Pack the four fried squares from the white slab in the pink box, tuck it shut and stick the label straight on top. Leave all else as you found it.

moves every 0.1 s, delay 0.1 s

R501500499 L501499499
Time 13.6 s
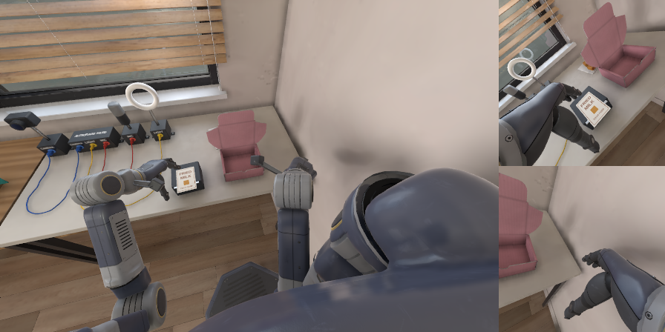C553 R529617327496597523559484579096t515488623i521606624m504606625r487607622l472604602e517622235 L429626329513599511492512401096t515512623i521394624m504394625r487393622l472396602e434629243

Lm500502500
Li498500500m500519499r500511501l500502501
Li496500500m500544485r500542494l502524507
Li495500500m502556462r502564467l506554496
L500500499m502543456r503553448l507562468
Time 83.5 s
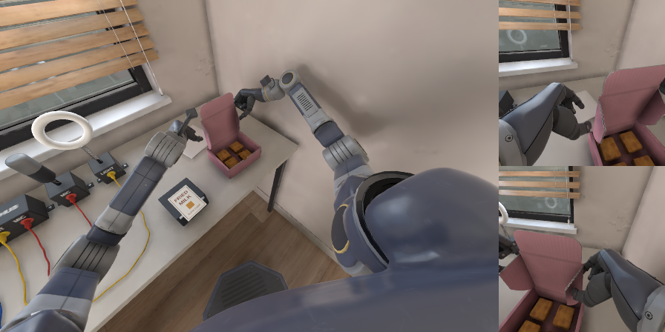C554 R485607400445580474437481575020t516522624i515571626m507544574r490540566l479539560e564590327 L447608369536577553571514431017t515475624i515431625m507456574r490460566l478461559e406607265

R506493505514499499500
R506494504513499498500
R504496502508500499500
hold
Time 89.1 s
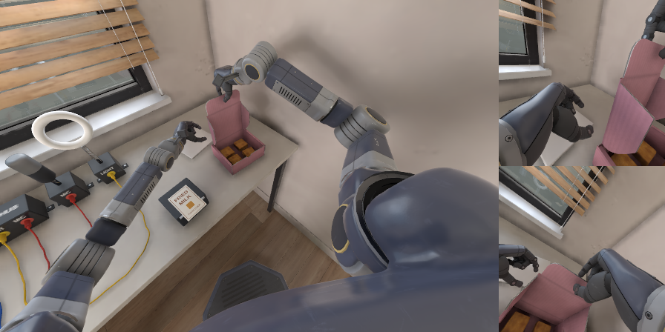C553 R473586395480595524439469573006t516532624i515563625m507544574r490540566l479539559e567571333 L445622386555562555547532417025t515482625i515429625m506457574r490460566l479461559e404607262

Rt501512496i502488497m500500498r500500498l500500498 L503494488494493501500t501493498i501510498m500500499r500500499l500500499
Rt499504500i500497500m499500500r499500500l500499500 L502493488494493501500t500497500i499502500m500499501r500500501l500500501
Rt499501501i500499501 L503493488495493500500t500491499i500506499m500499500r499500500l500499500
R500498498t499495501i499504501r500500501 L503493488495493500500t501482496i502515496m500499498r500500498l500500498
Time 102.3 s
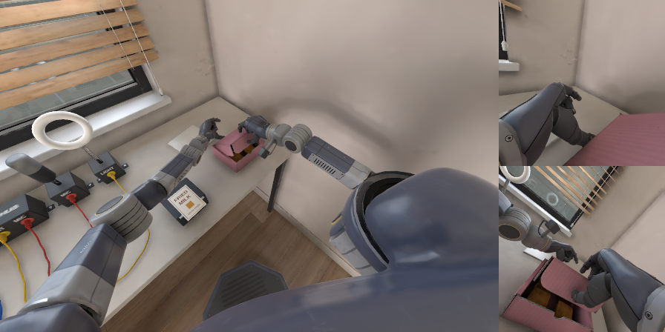C553 R492618376460584537439445558025t514519625i515574625m506544574r490540566l479539560e591600298 L464635407561555558540542419054t514500625i515406626m506456575r490460566l479461559e424596285

R502516496502500502500
R502514497t502502500 Lt501500500
R502513497t502503500
R501512497
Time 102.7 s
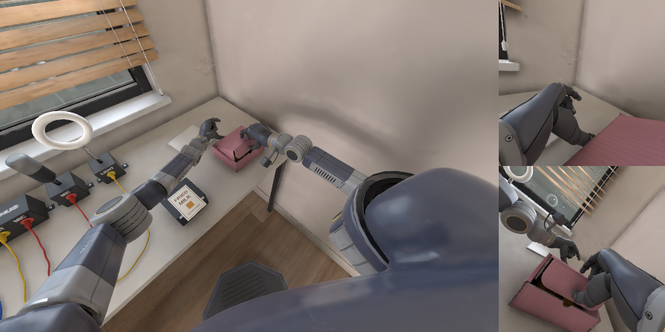C553 R494624374459582539441443557025t514519625i515574625m506544574r490540566l479539560e592603293 L464635407561555558540542418054t515500625i515406626m506456575r490460566l479461559e424596285

R500508498 Lt501501500
Ri500499500
R499501500t502503499 Lt501502499
hold
hold
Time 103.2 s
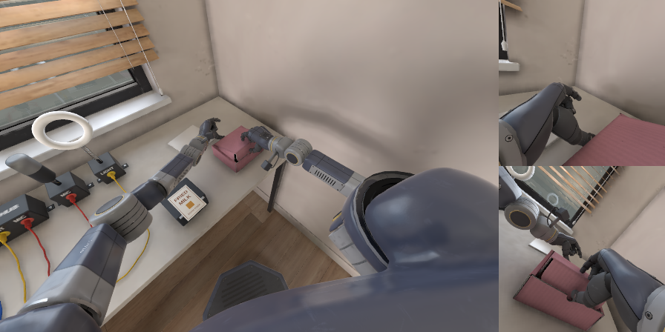C553 R494627374458582539441443557025t514519625i515574625m506544574r490540566l479539560e593604291 L464635407561555558540542418054t515500625i515406626m506456575r490460566l479461559e424596285

Rt502502500
Rt501505500i500496500
R499501499500500499500t500502500i500498500 Lt501504500
R500503499498500498500t500501500i500501500
R501506498497500497500t500498500i500502500 Lt501504500
R502508497497500496500t500501500i500500499
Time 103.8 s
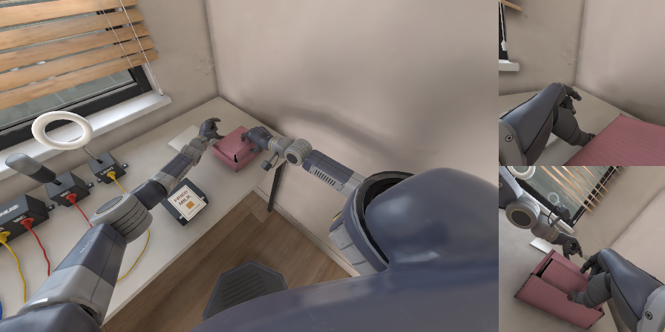C553 R495627374459583538440444557026t514518624i515574625m506544574r490540566l479539560e593603291 L464635407561555558540542419054t515500624i515406626m506456575r490460566l479461559e424596285

R503511496497500497500t500499500i500501500
R503512496498500498500t500496500i500503500 Lt501503499
R503512497499500498500t500494500i500506501
R501511498i500506500
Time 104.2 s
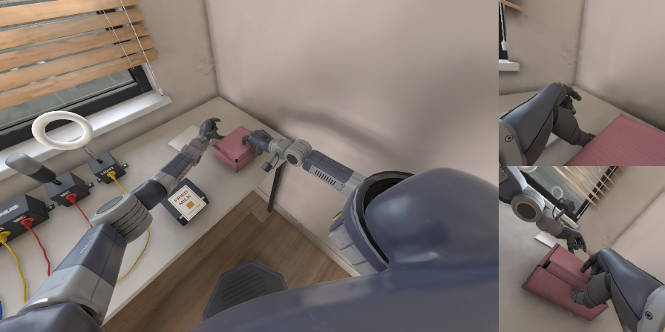C553 R496632372463586535438449559028t514518624i515577625m506544574r490540566l479539560e593603291 L464635407561555558540542418055t515501624i515406626m506456575r490460566l479461559e424596285

R500509498i500505500
R499507499t501499500i500503500 Lt501503500
R499505499
hold
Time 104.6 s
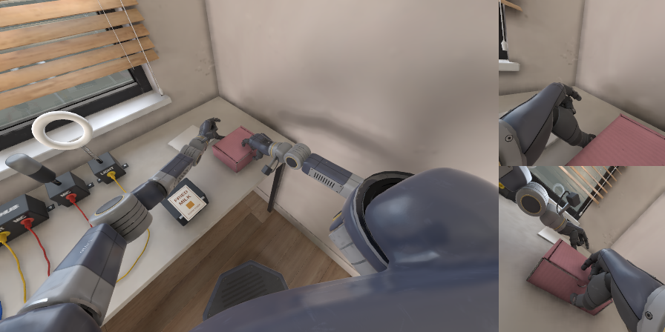C553 R496636372464586535437450560036t514513624i515584625m506544574r490540566l479539560e593604291 L464635407561555558540542418055t515501624i515406626m506456575r490460566l479461559e424596285

R500500499i500499500
Ri500498500 Lt501501500
hold
Ri500497500
Rt500501500i500498500 Lt501500500
R499490499t500504500i500496500 L495494500t500496500i500503500m500500499
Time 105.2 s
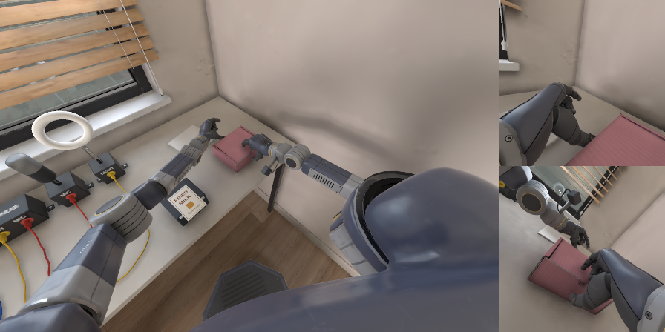C553 R497637372464587535437450560037t515513624i515584625m506544574r490540566l479539560e593604291 L464635407561555558540542418056t515502624i515406626m506456575r490460566l479461559e424596285

R499476499t500514499i501486499m500500497r500500498l500501498 L488488503t501485501i501513501m500500497r500500498l500499498
R500463499t501523496i502478497r500500497l501500497 L486481498t500476500i501522500r500500497l500500497
R499456498t500499500i500499500m500499500r500500499l501500500 L490478489t500501500i500498500m500501500r500500499l500500499
R498466497t499500501i499499501m500500502r500500502l500500502 L494475483t499500499i499498499m500500502r500500502l500500502
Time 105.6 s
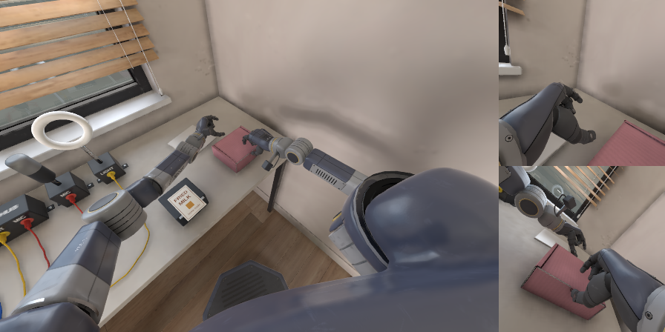C554 R497628372464587535437450560018t516524624i516571625m506544572r490540564l479539558e594602292 L460631407561555558540542418037t516489625i516418627m506456572r491460564l479461558e420594284

R499485498t499497502i499501502 L495474482500501500500t499500499i499503499
Rt500502500i500496500 L497481488t500492499i500506499l500500502
Rt500505500i500494500 L499492494t500496500i500509500
Rt501511498i501488497m500500499r500500499l500500499 Lt501490499i501508499m500500499r500500499l500500499
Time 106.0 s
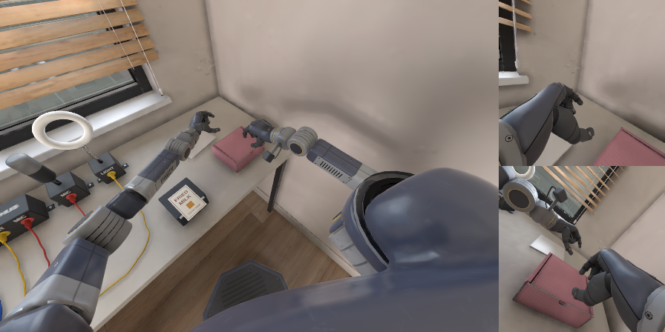C553 R497619372464587535437450560017t515525624i515569626m506544574r490540566l479539560e595599295 L458621402561555557540542418033t515486624i515421626m506456574r491460566l479461560e412599278

Rt500499500i500499500m500500499l501500500 Lt500501500i500501500m499500500r499500500l501500500
Rt500504499i500495499m499500500 Lt500497500i500501500
Rt499497501i499504501m500500501r500500501 Lt500493499i500509498m500500499r500500499l500500499
Lt500499500i500501500m500500501r500499500l499500500
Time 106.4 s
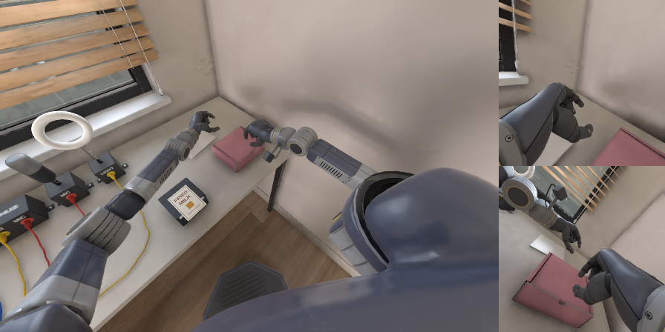C553 R496619372464587534437450560010t515529624i516563625m506544573r490540565l479539560e595599294 L458621402561555557539542418027t515483624i515425625m506456574r490460566l479461559e412599277

Lt500500501r500499500l500500501 B497503494
Lt500503501m500500501r500500501l500500501 B490511480
B482521463
B475529449
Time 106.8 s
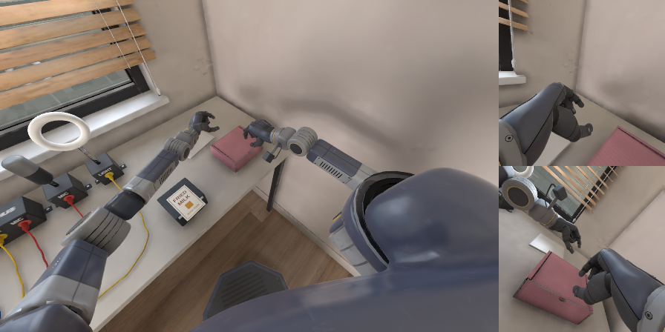C554 R496620371464587534437450560011t515528624i515565625m506544574r490540566l479539560e594599293 L458621401561555557539541418024t515481625i515426625m506456575r490459566l478461560e411598275

B470535439
B468538434
B469537435
B473533442
